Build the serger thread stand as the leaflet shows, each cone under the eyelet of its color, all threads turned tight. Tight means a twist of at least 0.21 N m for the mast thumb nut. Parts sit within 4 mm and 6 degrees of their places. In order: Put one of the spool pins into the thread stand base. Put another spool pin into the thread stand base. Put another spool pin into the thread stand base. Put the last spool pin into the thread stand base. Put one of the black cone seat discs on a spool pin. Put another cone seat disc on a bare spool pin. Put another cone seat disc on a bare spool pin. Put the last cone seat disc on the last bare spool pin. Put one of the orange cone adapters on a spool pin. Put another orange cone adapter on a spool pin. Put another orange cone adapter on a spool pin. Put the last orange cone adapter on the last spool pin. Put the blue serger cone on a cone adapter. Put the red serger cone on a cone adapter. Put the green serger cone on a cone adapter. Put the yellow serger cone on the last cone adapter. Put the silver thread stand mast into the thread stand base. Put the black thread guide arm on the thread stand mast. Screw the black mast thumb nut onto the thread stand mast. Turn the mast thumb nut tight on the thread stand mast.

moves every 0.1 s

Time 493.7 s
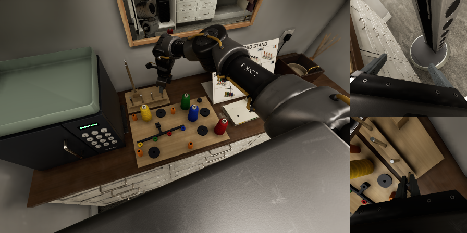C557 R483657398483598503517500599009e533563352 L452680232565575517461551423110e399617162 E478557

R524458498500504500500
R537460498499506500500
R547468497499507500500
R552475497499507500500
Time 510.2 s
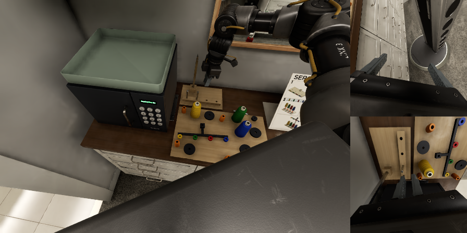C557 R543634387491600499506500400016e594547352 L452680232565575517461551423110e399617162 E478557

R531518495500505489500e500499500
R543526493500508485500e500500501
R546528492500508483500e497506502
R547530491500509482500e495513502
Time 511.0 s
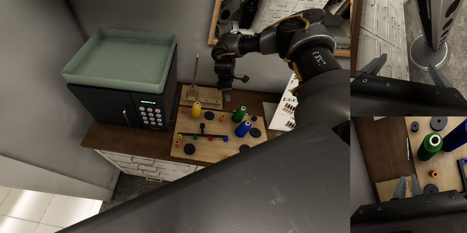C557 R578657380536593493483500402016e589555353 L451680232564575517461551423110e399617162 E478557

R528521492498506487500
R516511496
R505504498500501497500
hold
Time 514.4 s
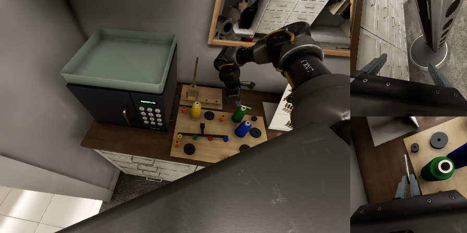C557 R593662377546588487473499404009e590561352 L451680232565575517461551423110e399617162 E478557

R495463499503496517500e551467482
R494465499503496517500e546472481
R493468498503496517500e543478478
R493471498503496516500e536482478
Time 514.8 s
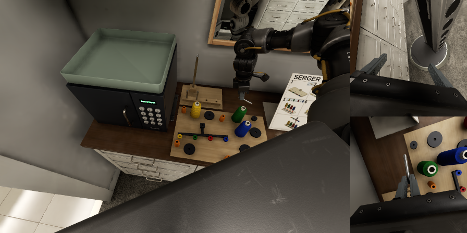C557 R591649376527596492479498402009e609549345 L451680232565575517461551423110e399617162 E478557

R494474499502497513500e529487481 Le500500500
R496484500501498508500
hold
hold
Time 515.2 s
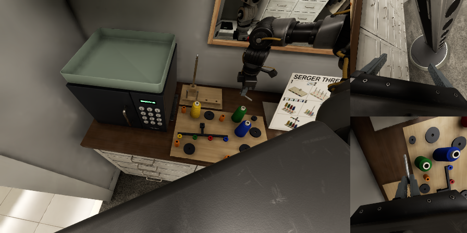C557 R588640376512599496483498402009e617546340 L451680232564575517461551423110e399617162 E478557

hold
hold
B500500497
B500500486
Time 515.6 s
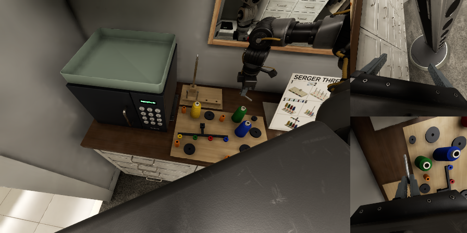C557 R589641376513599496483498402009e617546339 L451680232565575517461551423110e399617162 E478557

B500500470
R501500499 B500500456
R502500499 B500500444
B500500436
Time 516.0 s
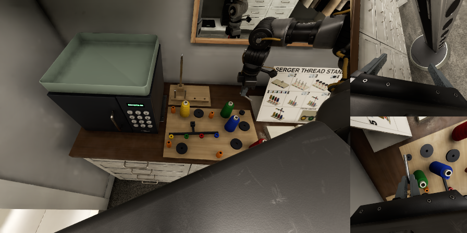C557 R589641375513599496483498402009e618546339 L452680232565575517461551423110e399617162 E478557

R502500499 L501500500 B500500432
B500500430
R500499499500501500500 B500500432
B500500438
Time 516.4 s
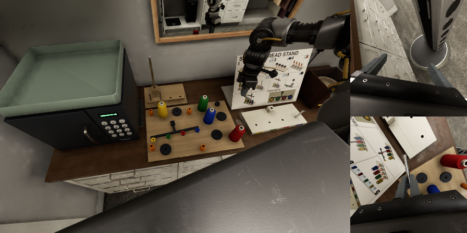C557 R589641375512599496482498402009e618546339 L451680232564575517461551423110e399617162 E478557

R499499500500500500500 B500500447
B500500461
R498500501 B500500476
B500500489
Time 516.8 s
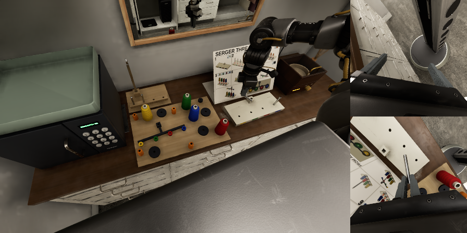C557 R589641376512599496482498402009e617546339 L451680232564575517461551423110e398617162 E478557

R497499501
R498499500
hold
hold
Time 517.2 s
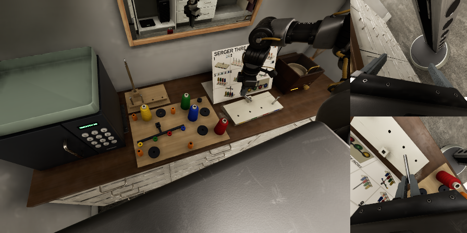C557 R589640376512599496482498402009e617546339 L452680232565575517461551423110e399617162 E478557

hold
R503503503501499505500
R505506505502497511500
R509508506502496516500
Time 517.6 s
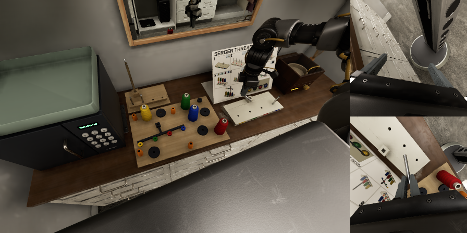C557 R590642377506600497484498401009e621547337 L452680232565575517461551423110e399617162 E478557

R512509506502495519500
R513510506503495520500
R513510506503496520500
R514509505502496520500
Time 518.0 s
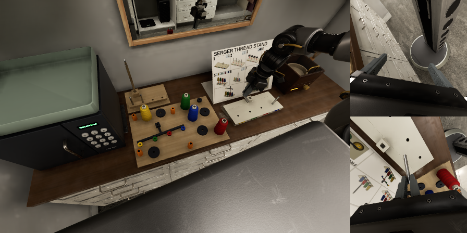C557 R594646379479598499491497400009e630551328 L451680232564575517461551423110e399617162 E478557

R515509503502495521500
R516509500502495520500
R517509498501495520500
R519508495501495520500
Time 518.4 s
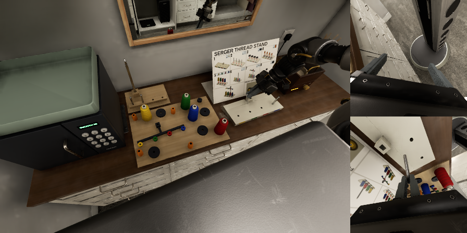C557 R600650380452588499499498400009e633555325 L451680232564575517461551423110e399617162 E478557

R519507493501495520500
R519506490500495520500
R519505487500495519500
R517503485500496517500
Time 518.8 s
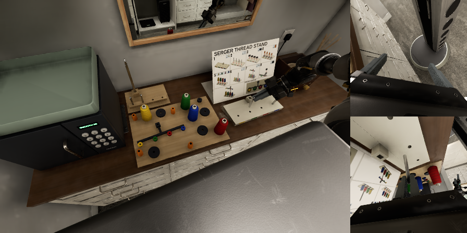C557 R609652376430571495507499400009e631563326 L451680232564575517461551423110e399617162 E478557

R514501486500497514500
R507500491499498508500
R502500496
R499500499
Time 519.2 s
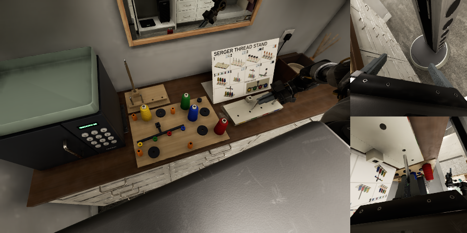C557 R612653372422562492510500401009e629569326 L451680232564575517461551423110e399617162 E478557

R499500500500500500500
hold
R500503499
R500510499501500500500
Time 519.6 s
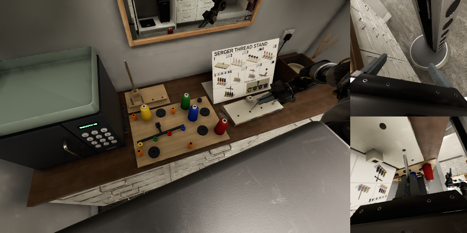C557 R612653372422562492510500401009e629569326 L451680232564575517461551423110e399617162 E478557

R499514499
R499514500
R500512501
R500512500
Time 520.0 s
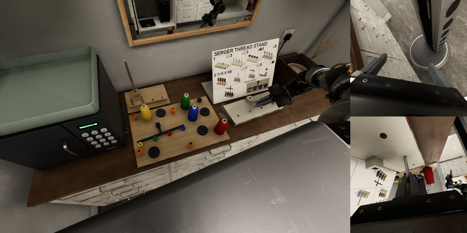C557 R612659372422562492510501401009e627574327 L451680232564575517461551423110e399617162 E478557

R500510500
hold
R500501500
hold
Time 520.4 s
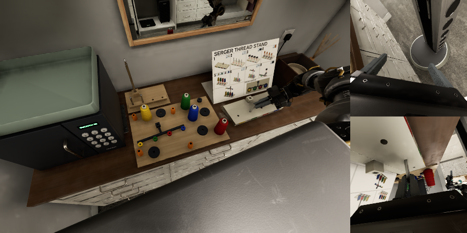C557 R612661372421561492510501401009e626577327 L452680232565575517461551423110e399617162 E478557

hold
R500501500500500500511
hold
hold
hold
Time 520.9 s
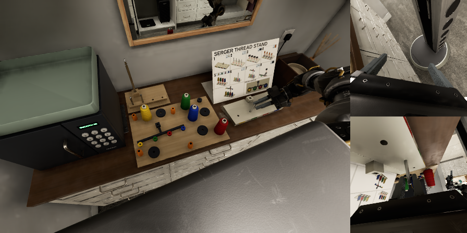C557 R612661372421561493510501401020e625577327 L451680232564575517461551423110e399617162 E478557

hold
hold
hold
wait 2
R500486500
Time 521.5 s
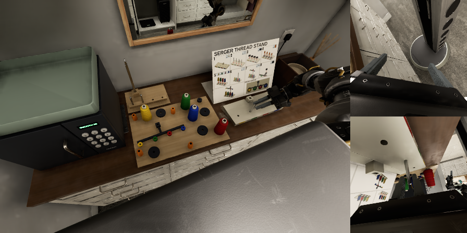C557 R612661372421561492510501401020e625577327 L451680232564575517461551423110e399617162 E478557

R497472501
R485466507500501498500
R469469513500501497507
R456476517500501496500
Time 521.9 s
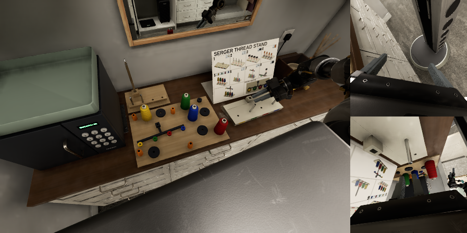C557 R604649376423564494509501400025e631565326 L451680232564575517461551423110e399617162 E478557

R449485518500501496500
R447490517500502496500
R446492514500502496500
R446492511500502496500e495495507
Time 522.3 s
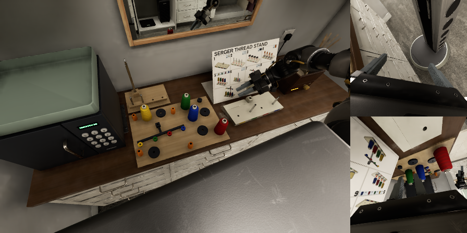C557 R582645382427568495507500400027e631561326 L451680232564575517461551423110e399617162 E478557

R444493510500502496500e491496509
R444493509501503496500e490496511
R443493508501503495500e487498514
R444493506500502495500
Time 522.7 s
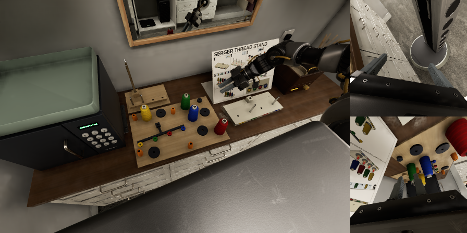C557 R559642385432573498503501400027e627560331 L451680232565575517461551423110e399617162 E478557

R444493504500502495500
R445493503500503495500
R444493502500503495500
R444494502500502495500
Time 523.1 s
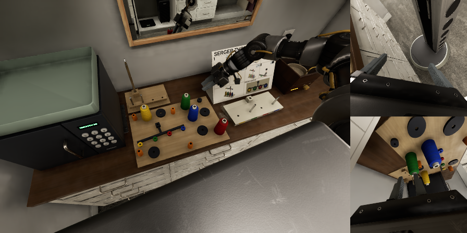C557 R536639387437578500499500400027e617560339 L451680232564575517461551423110e399617162 E478557

R444496502500502495500
R443497502500503494500e460498523
R444498501500503494500e457497522
R444499501500503494500e452498522
